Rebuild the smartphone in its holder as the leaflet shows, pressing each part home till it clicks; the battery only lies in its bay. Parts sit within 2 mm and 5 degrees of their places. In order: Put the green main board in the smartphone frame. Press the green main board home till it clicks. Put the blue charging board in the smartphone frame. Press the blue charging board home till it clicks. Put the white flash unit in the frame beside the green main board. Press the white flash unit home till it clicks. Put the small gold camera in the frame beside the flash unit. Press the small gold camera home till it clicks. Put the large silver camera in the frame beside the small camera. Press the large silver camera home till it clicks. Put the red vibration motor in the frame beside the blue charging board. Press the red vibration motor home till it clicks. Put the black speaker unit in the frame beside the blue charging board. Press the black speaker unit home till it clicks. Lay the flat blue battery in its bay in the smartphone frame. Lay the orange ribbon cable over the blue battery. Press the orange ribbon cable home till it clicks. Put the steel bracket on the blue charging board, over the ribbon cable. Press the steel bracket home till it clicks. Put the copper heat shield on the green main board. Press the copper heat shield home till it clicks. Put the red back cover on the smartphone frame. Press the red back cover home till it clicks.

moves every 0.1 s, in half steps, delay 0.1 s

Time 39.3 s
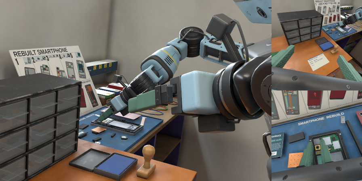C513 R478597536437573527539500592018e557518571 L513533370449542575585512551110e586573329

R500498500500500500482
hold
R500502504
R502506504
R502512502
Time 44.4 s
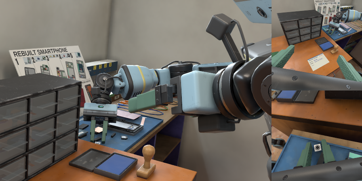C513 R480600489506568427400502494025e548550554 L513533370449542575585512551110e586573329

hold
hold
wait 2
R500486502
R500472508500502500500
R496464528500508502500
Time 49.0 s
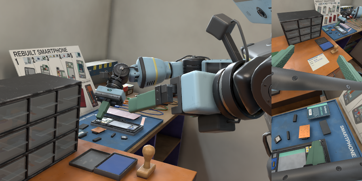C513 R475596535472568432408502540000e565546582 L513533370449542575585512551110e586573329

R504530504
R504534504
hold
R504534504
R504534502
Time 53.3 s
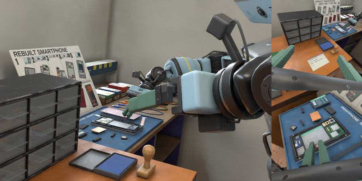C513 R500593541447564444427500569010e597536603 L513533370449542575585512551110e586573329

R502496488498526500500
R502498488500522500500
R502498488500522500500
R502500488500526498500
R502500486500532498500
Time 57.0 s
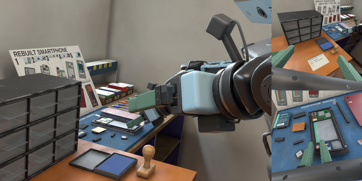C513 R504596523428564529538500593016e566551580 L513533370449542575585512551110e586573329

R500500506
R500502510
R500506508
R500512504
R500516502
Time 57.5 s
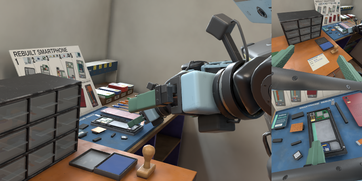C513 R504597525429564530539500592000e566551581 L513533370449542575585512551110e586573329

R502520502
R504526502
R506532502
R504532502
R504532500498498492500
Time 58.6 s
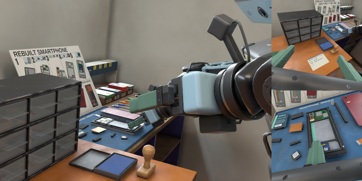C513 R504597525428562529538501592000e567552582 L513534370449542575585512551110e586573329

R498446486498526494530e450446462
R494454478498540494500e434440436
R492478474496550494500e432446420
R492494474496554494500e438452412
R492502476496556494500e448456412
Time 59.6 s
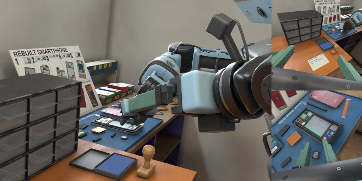C513 R501591515474570566593500536030e544532547 L513533370449542575585512551110e586573329

R496518484496532500500e492496456
R496516492498518500500e496496472
R498514496498508500500e498498486
Re500494496
R500502500500500500500
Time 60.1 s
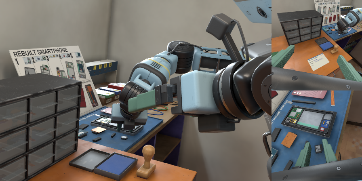C513 R500596511493573568599500511030e542530536 L513533370449542575585512551110e586573329

R500500500
hold
hold
hold
R500516500e500500496
R500528500e498498488
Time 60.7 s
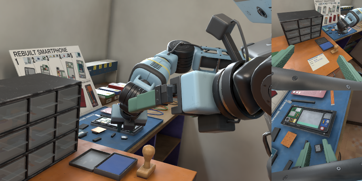C513 R500596511492572569599500511030e542530535 L513533370449542575585512551110e586573329

R500524500e498498488
R500512500
hold
hold
R500500500500500500487
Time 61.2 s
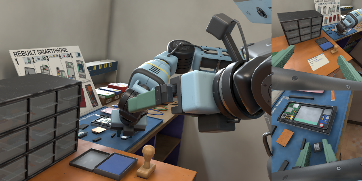C513 R500601511492572569599500511030e541530534 L513533370449542575585512551110e586573329

hold
hold
hold
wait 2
R500488502500494500500
R500478504500486500500
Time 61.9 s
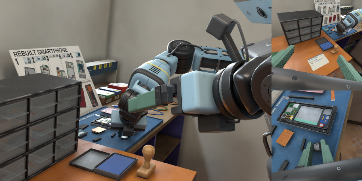C513 R500601511492572569599500511021e541530534 L513533370449542575585512551110e586573329

R502476508500474500500
R502482512500462500500
R502486516500450500500
R504488518500444500500
R504490518500440500500
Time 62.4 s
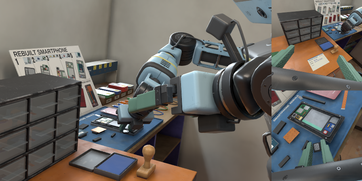C513 R501596514473572563592500539021e543522543 L513533370449542575585512551110e586573329

R504492518500440500500
R504494518500440500500e532468568
R504496518500440500500e538470568
R504496518500440500500e544474572
R506496518500440500500
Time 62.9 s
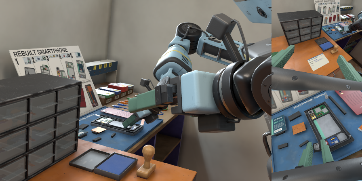C513 R502594519441573535551500586021e554512565 L513534370449542575585512551110e586573329

R506496518500440500500e560500586
R508500518500440498500e572532600
R506498518500440500500e580548600
R506498518500438500500e588548588
R508500518500438500500e586544572
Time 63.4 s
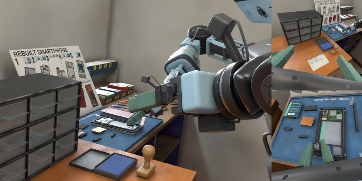C513 R504593523432573501503501600021e569517585 L513533370449542575585512551110e586573329

R508498518500440500500e574520552
R510504516500442500500e552490532
R510500512500444500500
R506498510500456500500
R502498506500474500500
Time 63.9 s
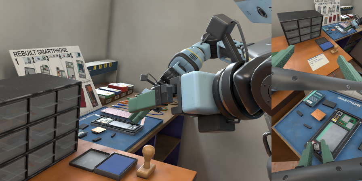C513 R507593527441573465450502586021e586518597 L513533370449542575585512551110e586573329

R502500502500482500500
R504502502500484500500
R502500506502486500500e488466482
R502500506502486500500e498486494
R502500502500484500500
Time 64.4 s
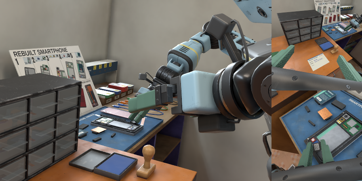C513 R507593529449573454433501575021e584508593 L513533370449542575585512551110e586573329

R502502502500484500500
R504502506500480500500
R506502510500470500500
R510502512498462500500e522576522 Le500498500
R508504512498462500500
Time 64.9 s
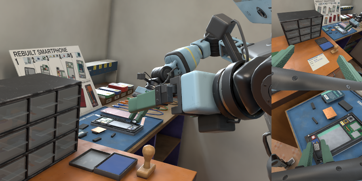C513 R508593531460573444419502559021e590524600 L513533370449542575585512551110e586573329

R506506510500466500500
R504506504500478500500
R502508502500488500500
hold
hold
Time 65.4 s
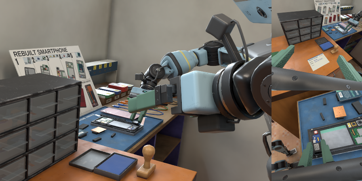C513 R509594532473572436408502540021e589529600 L513533370449542575585512551110e586573329

R500500500
hold
hold
R500506500
R500510500
R500510500
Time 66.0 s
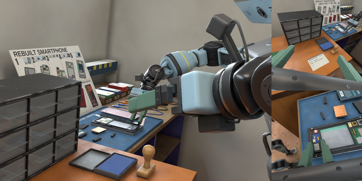C513 R509596532474572436408502540021e589529600 L513533370449542575585512551110e586573329

hold
R500502500
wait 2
R500500500500500500510
R500500500500500500506
hold
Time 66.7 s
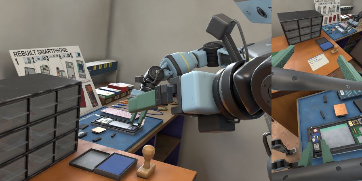C513 R509597533474572436408502540028e589530600 L513533370449542575585512551110e586573329

hold
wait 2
R500498500
R500494500
hold
hold
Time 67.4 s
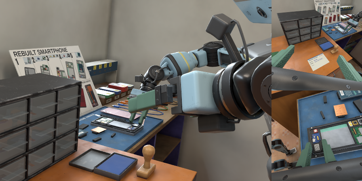C513 R509596533474572436408502540027e589530600 L513533370449542575585512551110e586573329

R500500500500500500473
R500500498
hold
hold
hold
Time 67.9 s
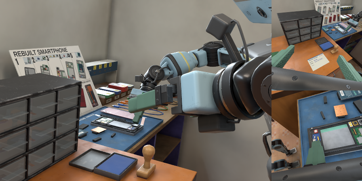C513 R509596532474572436408502540000e589529600 L513533370449542575585512551110e586573329

R502506500
R502512500
R502516502
R502522502
R504530504
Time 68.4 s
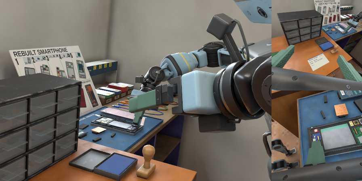C513 R510597532473571435408501540000e589530600 L513533370449542575585512551110e586573329

R504534504
hold
R504534504
hold
hold
R504518504
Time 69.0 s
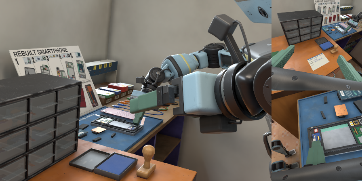C513 R510597532472570435408501540000e590531600 L513534370449542575585512551110e586573329

R502498502
R492470498
R478442490502502500540
R454440476500502500540e464466480
R430456464498502500540
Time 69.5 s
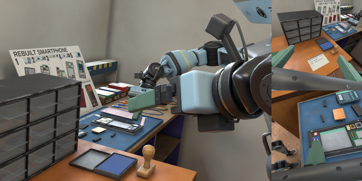C513 R508591532473572436409502540000e588528600 L513533370449542575585512551110e586573329

R414476458498502502540
R412492456498502502540
R412502456496502502540
R412508456496504502531
R412514456498504502500
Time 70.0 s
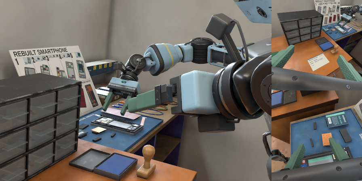C513 R483585519471570434409502542076e566529584 L513533370449542575585512551110e586573329

R412516456498504504500
R416522458
R424526462498502502500
R438526470498502502500
R454526480498502502500
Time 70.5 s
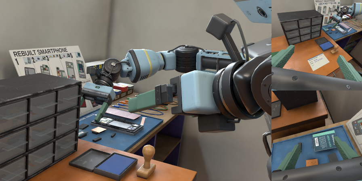C513 R461590508469568434410501544086e550538562 L513533370449542575585512551110e586573329

R474522490
R490518496
hold
hold
hold
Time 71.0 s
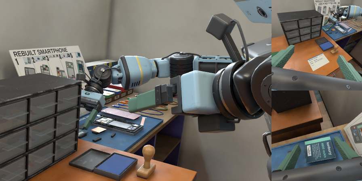C513 R456595506468567433410501544086e548541557 L513533370449542575585512551110e586573329

R500516500
R500528500
R500524500
R498510500
R500504500
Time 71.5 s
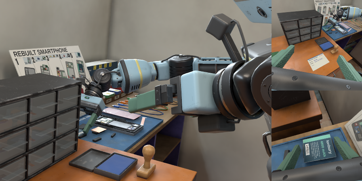C513 R456598506468567433410501544086e548544556 L513533370449542575585512551110e586573329

hold
hold
hold
R500500500500500500488
hold
hold
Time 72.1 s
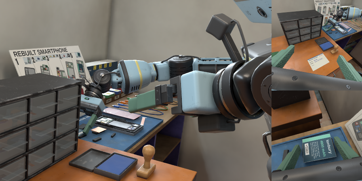C513 R456599506468567433410501544083e548544555 L513533370449542575585512551110e586573329

hold
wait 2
R508492506
R518484512
R536482526e524474560
R552486536500498500500e536472574
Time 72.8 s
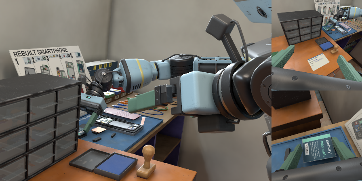C513 R459597508468567433410501544077e551541563 L513533370449542575585512551110e586573329

R566486548500496500500e548476582
R576488554e558480584
R582492558498496498500e564484580
R582494558498496498500e566488572
R578496554500496500500e564488562
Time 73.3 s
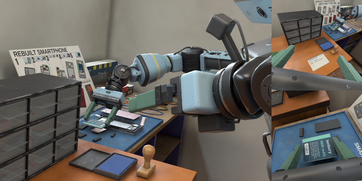C513 R476594520469567433410501543077e563536581 L513533370449542575585512551110e586573329

R570498550500496500500
R558500540500496500500
R544506530
R524510516500498498500
R508510506
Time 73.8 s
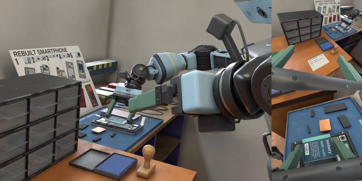C513 R494594533471567432408501540077e580535595 L513533370449542575585512551110e586573329

hold
hold
R500500500
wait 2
R500504500
R500510500
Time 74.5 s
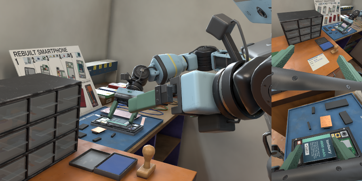C513 R495595533472567432408502540077e580535595 L513533370449542575585512551110e586573329

R500510500
hold
hold
R500500500
hold
hold
R500500500500500500510
R500500500500500500506
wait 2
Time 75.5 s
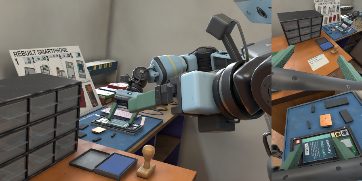C513 R494597533472567432408502540077e579536594 L513533370449542575585512551110e586573329

hold
hold
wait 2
R502492504500510500500
R506484508500520500460
R508484514502534500460
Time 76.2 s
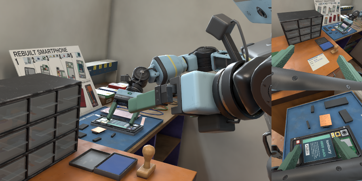C513 R495596533470567432409502542083e580535595 L513534370449542575585512551110e586573329

R510490516502544500460
R508494512502540500460e522452510
R506496510500530500470e510450502
R504498508500526498500e498448494
R504500508502526498500
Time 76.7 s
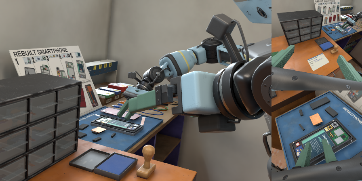C513 R497594537449568448430501571020e587521598 L513533370449542575585512551110e586573329

R506498508502524500500e484424476
R508500508500520498500e492452484
R506500506500516498500e504484498
R502500506500514500500e508506506
R502502504500512500500
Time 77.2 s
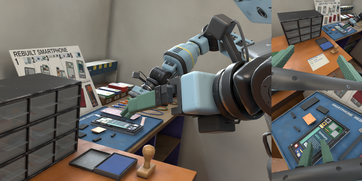C513 R499594538441569459444501583020e585512595 L513534370449542575585512551110e586573329

R500500506500512500500
R502500506500514500500
R502498506500514500500
R502498508500512500500
R504500506500512500500
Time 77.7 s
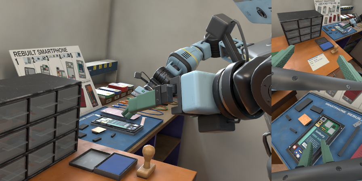C513 R499593540436569466454501589020e590520599 L513533370449542575585512551110e586573329

R504502506500512500500
R506500508500524498500
R512500516500546498500
R516500524500560498500
R516498526500564500500e482520492
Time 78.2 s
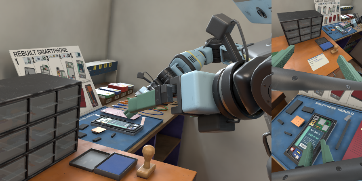C513 R501594543431570485480501598020e592528601 L513533370449542575585512551110e586573329

R516498524500564500500e466508484
R516500522500564500500e456508478
R520506524500566498500e450510474
R518500524498566498500e446502468
R520504524498564496500e444496464
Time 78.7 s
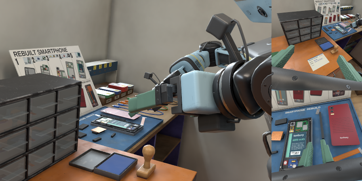C513 R505593549433571523533501594020e583530597 L513533370449542575585512551110e586573329

R520502524500564498500e448494466
R522502524500566498500
R522502524498566498500
R522504524498564498500
R522506522498564498500e468508472
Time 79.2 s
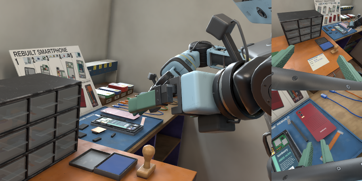C513 R511594555460572556581500558020e571531588 L513533370449542575585512551110e586573329

R522506520498562498500e470486472
R520506520498560498500e472474472
R518504518498554500500e478478476
R514508514500544500500e484484482
R510508510500530500500e488490486
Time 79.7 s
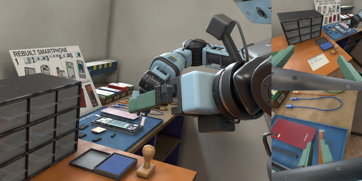C513 R517596562499574568600500501020e562527580 L513533370449542575585512551110e586573329

R506510504498516500500
R502506502498506500500
R500504502500502500500
R500500500
hold
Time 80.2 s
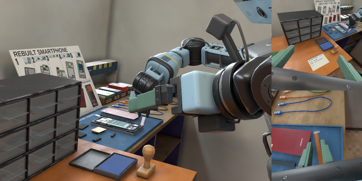C513 R518597563507574567599500490020e562528579 L513533370449542575585512551110e586573329

hold
R500514500
R500528500
R500524500
R500512500
hold
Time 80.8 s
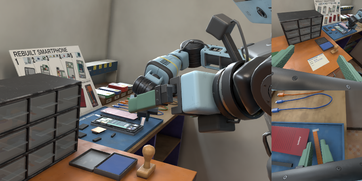C513 R518601563507574567599500490020e561530579 L513533370449542575585512551110e586573329

hold
hold
R500502500500500498489
hold
hold
hold
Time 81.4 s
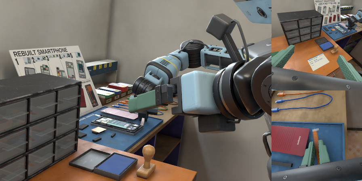C513 R518601563508573568599499490011e561530578 L513533370449542575585512551110e586573329

hold
R500502500500500500497
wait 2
R500488498498498500500
R496472496498492500500
R484464484500478502500
R474466470500462500500
R464474460500448500500
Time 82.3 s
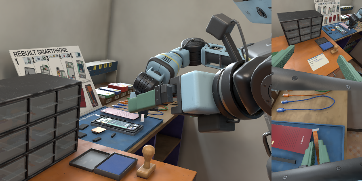C513 R516596560499574568600500502011e561526579 L513533370449542575585512551110e586573329

R458484454500440500500e496474492
R456492452502438500500e496478492
R454494452502438500500e500486498
R454498450500436500500e504486502
R458500450500436500500
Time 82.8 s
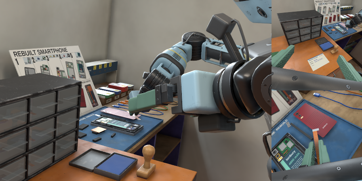C513 R506592549467574559587499550011e561522577 L513533370449542575585512551110e586573329

R460502452500440500500
R462506456498446500500
R468506464498454500500
R478510474500466500500e506498508
R488512484500480500500
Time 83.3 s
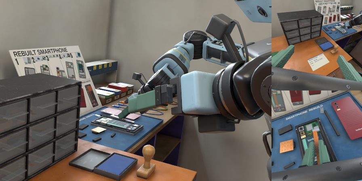C513 R495594536441574531546500589011e562521579 L513533370449542575585512551110e586573329

R494510492
R498504498498498502500
hold
R500500502500500500500
hold
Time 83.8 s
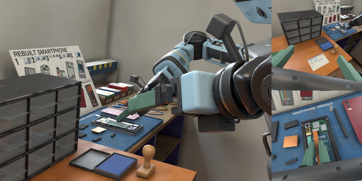C513 R494596534438574527541500591011e563521579 L513533370449542575585512551110e586573329

hold
R500504500
R500510500
R500510500
hold
